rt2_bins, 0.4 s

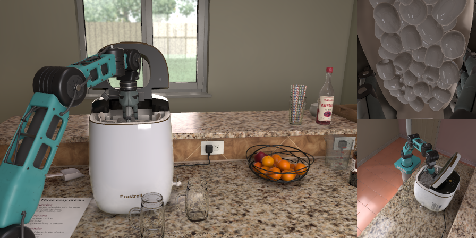R 481 -252 307, 1 0 -100, 100 3 1, 106, tips 0 -64 121, 19 60 122, 0 62 123, -19 61 123. Camera -582 -349 600, 97 -7 -25, -7 -100 0

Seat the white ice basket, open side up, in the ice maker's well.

0 128 128 107 128 128 128 24 128 128 128 128 128 128 128 128 128 128 128 128
